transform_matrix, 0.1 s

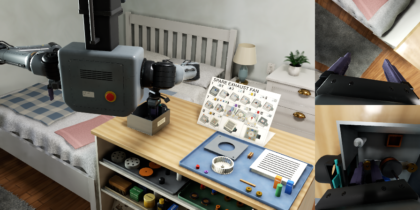R 525 -110 35, 2 -1 -100, -99 16 -3, 22. L 331 401 181, 1 0 -100, 0 -100 0, 94. Base. Camera -1273 -488 1004, 88 18 -44, 20 -98 2
right matrix: -0.156 -0.987 0.025 0.525 -0.988 0.156 -0.007 -0.110 0.003 -0.025 -1.000 0.035; gripper: 0.022
left matrix: 1.000 -0.003 0.007 0.331 -0.003 -1.000 0.001 0.401 0.007 -0.001 -1.000 0.181; gripper: 0.094
base: 0.000 0.000 0.000

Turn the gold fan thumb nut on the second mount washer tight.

right matrix: -0.545 -0.838 0.028 0.525 -0.839 0.545 -0.007 -0.111 -0.009 -0.027 -1.000 0.032; gripper: 0.000
left matrix: 1.000 -0.003 0.007 0.331 -0.003 -1.000 0.000 0.401 0.007 0.000 -1.000 0.181
